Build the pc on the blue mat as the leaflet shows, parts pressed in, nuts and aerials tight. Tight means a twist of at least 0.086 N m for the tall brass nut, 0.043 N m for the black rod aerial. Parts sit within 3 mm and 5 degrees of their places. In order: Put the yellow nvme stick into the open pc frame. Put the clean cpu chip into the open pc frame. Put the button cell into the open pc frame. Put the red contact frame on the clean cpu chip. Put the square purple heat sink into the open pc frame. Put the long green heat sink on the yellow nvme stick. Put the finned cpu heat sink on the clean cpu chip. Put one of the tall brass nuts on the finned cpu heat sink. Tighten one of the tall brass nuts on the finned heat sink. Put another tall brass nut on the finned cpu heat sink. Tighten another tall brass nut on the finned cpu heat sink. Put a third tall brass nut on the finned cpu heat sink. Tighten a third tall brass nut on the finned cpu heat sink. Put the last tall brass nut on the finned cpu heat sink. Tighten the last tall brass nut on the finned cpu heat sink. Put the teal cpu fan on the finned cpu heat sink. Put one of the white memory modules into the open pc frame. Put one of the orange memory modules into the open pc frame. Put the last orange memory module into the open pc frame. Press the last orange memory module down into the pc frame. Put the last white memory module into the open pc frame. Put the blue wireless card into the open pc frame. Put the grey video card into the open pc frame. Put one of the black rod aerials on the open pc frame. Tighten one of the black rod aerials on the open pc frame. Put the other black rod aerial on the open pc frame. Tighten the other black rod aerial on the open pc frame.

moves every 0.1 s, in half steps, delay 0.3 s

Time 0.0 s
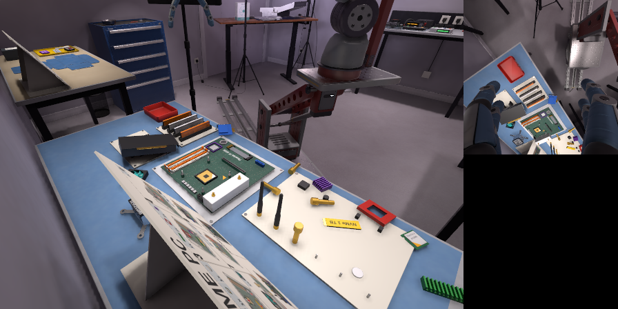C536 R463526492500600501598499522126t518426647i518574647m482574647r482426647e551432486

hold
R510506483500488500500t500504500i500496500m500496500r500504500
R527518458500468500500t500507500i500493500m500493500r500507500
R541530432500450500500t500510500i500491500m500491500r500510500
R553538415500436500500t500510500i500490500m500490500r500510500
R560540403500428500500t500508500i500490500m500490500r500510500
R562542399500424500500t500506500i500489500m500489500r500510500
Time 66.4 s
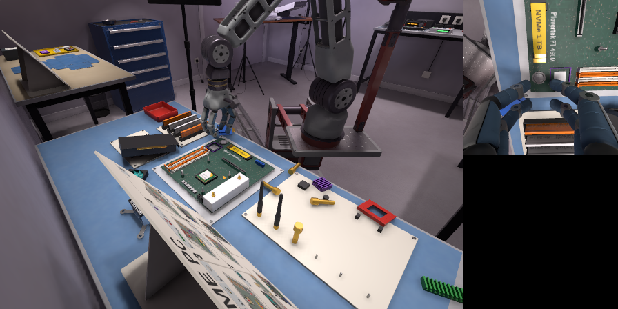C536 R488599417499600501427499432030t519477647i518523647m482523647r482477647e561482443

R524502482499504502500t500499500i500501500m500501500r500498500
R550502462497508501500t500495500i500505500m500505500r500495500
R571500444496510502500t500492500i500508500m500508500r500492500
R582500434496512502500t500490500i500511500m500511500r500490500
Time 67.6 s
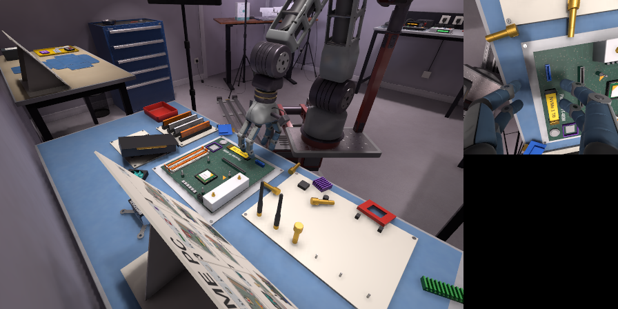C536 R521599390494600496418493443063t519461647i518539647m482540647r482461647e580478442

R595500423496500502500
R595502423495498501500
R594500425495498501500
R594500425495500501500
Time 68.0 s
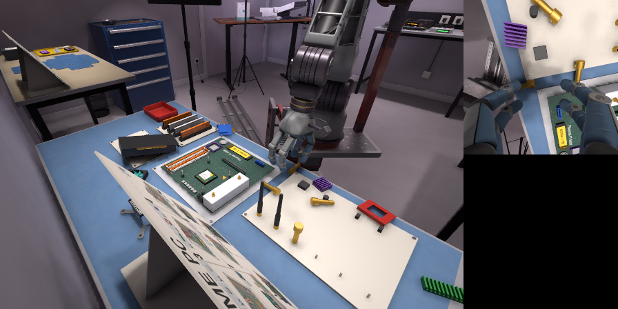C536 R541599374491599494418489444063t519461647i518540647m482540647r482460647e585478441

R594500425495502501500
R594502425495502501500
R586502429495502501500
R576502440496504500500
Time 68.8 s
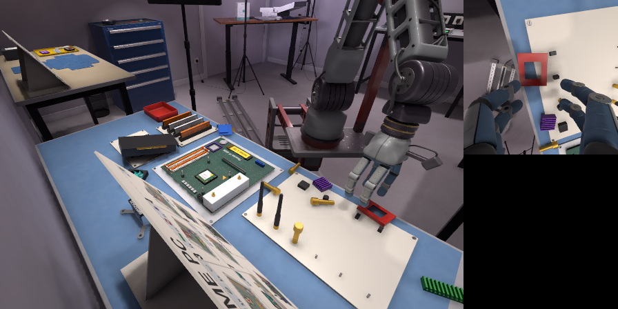C536 R579599343486598488418482446063t519461647i518540647m482540647r482460647e592481425

hold
hold
hold
hold
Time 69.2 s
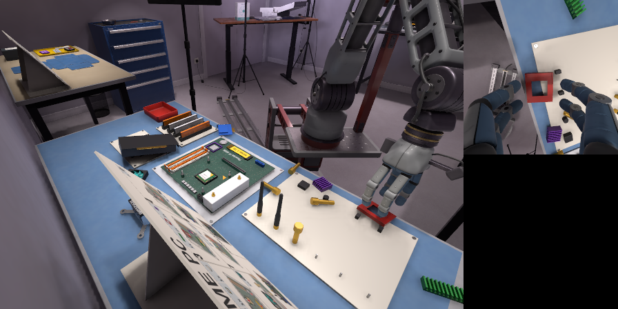C536 R585600338486598487417481448063t519461647i518540647m482540647r482460647e594482421

hold
R495514504503502495500
R491530508505502491500
R490536506504500493500
R495528501
R498516499
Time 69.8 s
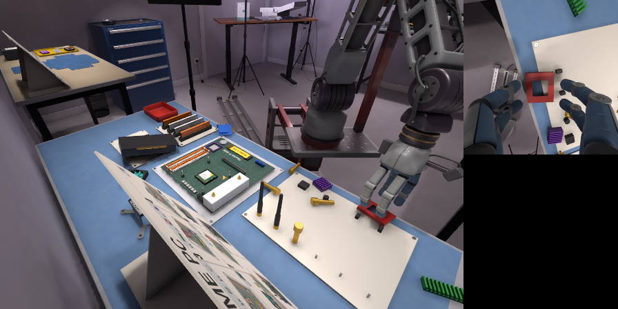C536 R585602339488599488416484449063t519461647i518540647m482540647r482460647e594482421

hold
hold
hold
R500502500
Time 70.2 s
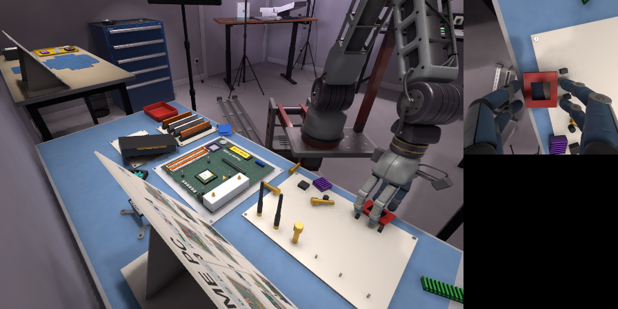C536 R584607339490599489416486448063t519461647i518540647m482540647r482460647e592483417

R500504500
R498504499
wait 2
R500502500
Rt500502500i500498500m500499500r500502500
Rt500505500i500495500m500495500r500505500
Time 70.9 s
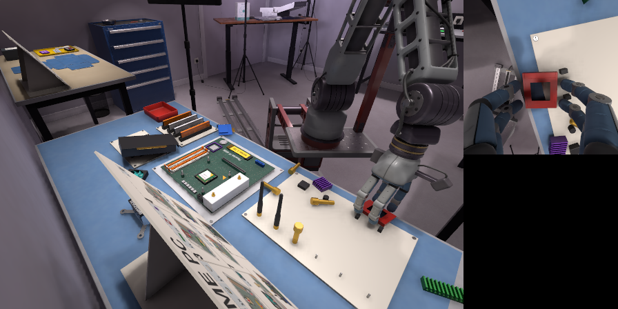C536 R583607339490599489416486448063t519461647i518540647m482538646r482460647e592484417

Rt500509500i500491500m500491500r500509500
Rt500505500i500494500m500495500r500510500
Rt500501500i500494500m500501500r500501500
Rt500504499i500494499m500495499r500504499
Rt500508498i500489497m500488498r500509498
Rt500512497i500485496m500484497r500515497
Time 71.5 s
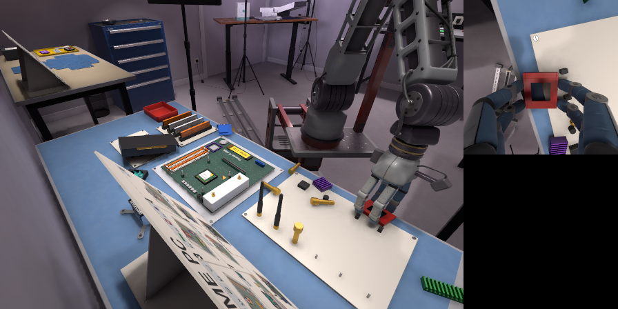C536 R583608339490599489416486448053t519466647i518535647m482535647r482466647e592484416

hold
hold
R495472501500504500500t500510498
R484442504501510498500
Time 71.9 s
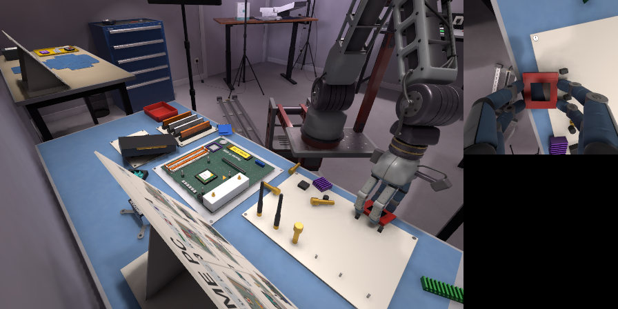C536 R583608339490599489416486448051t519467647i518534647m482533646r482466647e592484416

R461426512500522496500
R439434518501534494500
R414458525499542493500
R395486530499546495500
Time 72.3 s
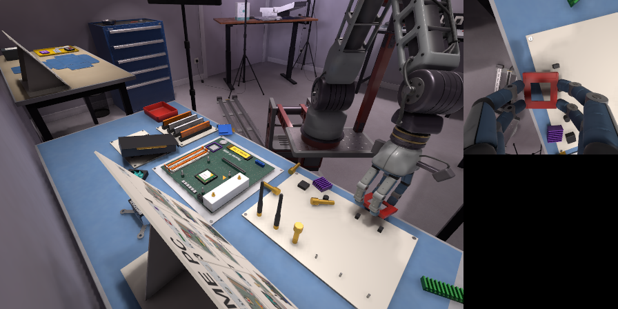C536 R581600340491599490413487453051t519467647i518534647m482533646r482466647e592482420

R386498534500548496500
R385500536501548494500
R385500536501546494500
R386500534500546496500
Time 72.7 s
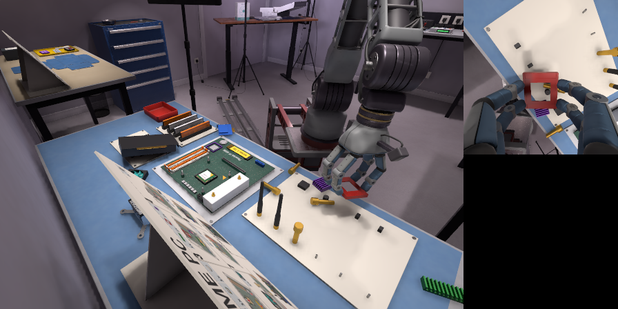C536 R562592346493599492402491482051t519467647i518534647m482533646r482466647e587480428

R386500534500544496500
R383500535502542497500
R385502536502542497500
R386502534502540497500
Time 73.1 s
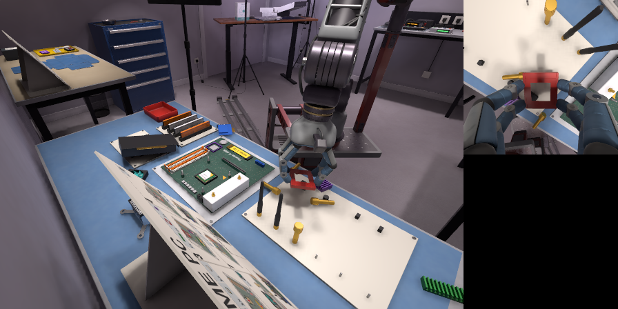C536 R537592353495600494402497517051t519467647i518534647m482533646r482466647e580481428

R386500534504538498500
R386500534503536499500
R388500535503534499500
R391504534504534498500
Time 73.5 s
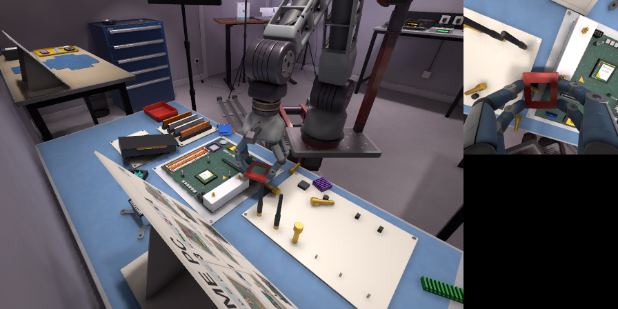C536 R513592361498600496411500546051t519467647i518534647m482533646r482466647e569483426

R405520529504530498500
R427536523501522498500
R455546514500514500500
R478544506502506501500
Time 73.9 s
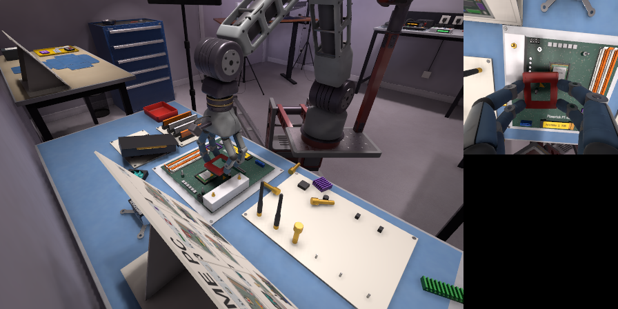C536 R489593369500600499426500567051t519467647i518534647m482533646r482466647e556488423

R492528502502502501500
hold
hold
R501500498
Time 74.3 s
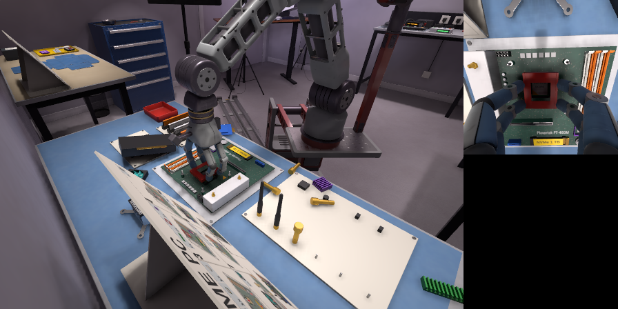C536 R481602371500600500432500573051t519467647i518534647m482533646r482466647e547494420

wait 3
R501502498
R504506498497498498500
R504508498494496499500
R503510499
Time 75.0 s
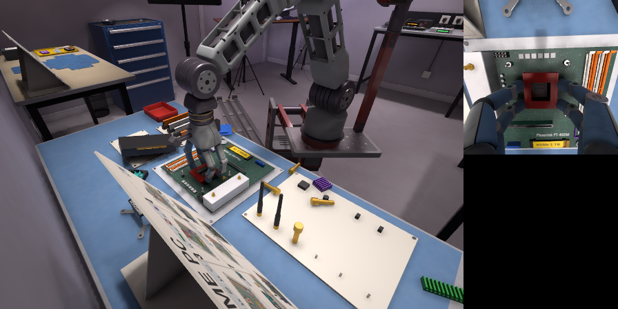C536 R481602371500600500432500574051t519467647i518534647m482533646r482466647e547494420

R503510499
R501512498
R500512500
R500512500
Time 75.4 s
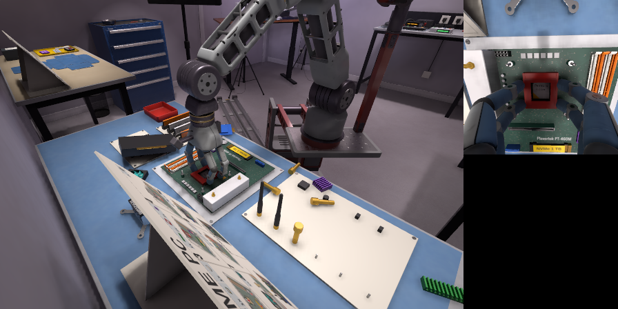C536 R481604371501600497431502572051t519467647i518534647m482533646r482466647e546494420

R500500500
hold
hold
hold
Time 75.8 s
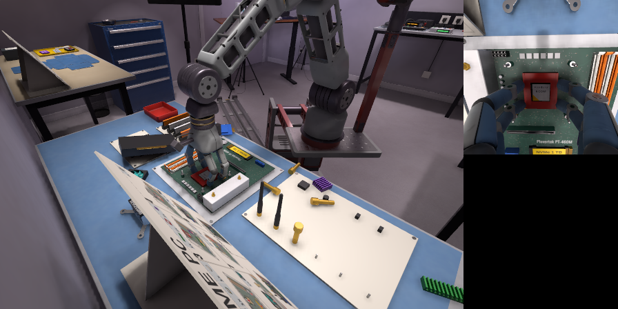C536 R481606371500600498431502572051t519467647i518533646m482533646r482466647e546494420

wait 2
Rt500506499i500492499m500491499r500509498
Rt500501500i500499500m500498500r500502500
Rt500499500i500501500m500501500r500499500
R500498500
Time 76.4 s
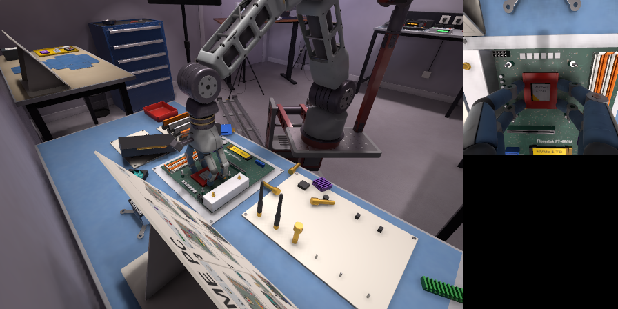C536 R481605371501600497431502572051t519467647i518533646m482533646r482466647e546494420

R500490500t500499500i500501500m500501500r500499500
R500482500m500501500
R500476500t500496500i500504500m500504500r500496500
R500474500t500495500m500505500
R500482500i500504500
